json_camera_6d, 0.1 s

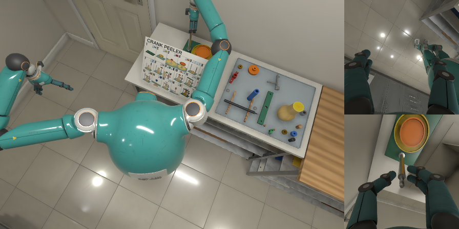R 115 -512 1112, -1 30 95, 5 95 -30, 23, tips 0 -21 145, 12 20 147, -12 19 147. L -580 -123 934, 0 30 95, 100 -8 3, 126, tips 0 75 145, 12 -74 147, -12 -74 147. Base. Camera 1131, 0 -30 -95
{"right": {"position": [0.115, -0.512, 1.112], "rotation": [0.999, -0.042, 0.029, 0.049, 0.953, -0.297], "gripper": 0.023, "thumb": [0.000, -0.021, 0.145], "index": [0.012, 0.020, 0.147], "middle": [-0.012, 0.019, 0.147]}, "left": {"position": [-0.580, -0.123, 0.934], "rotation": [-0.089, -0.949, 0.302, 0.996, -0.085, 0.027], "gripper": 0.126, "thumb": [0.000, 0.075, 0.145], "index": [0.012, -0.074, 0.147], "middle": [-0.012, -0.074, 0.147]}, "base": [0.000, 0.000, 0.000]}

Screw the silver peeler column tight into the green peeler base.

{"right": {"position": [0.115, -0.512, 1.112], "rotation": [0.999, -0.042, 0.028, 0.049, 0.954, -0.297], "gripper": 0.014, "thumb": [0.000, -0.016, 0.145], "index": [0.012, 0.015, 0.147], "middle": [-0.012, 0.014, 0.147]}, "left": {"position": [-0.580, -0.123, 0.933], "rotation": [-0.089, -0.949, 0.301, 0.996, -0.085, 0.027], "gripper": 0.126, "thumb": [0.000, 0.075, 0.145], "index": [0.012, -0.074, 0.147], "middle": [-0.012, -0.074, 0.147]}, "base": [0.000, 0.000, 0.000]}
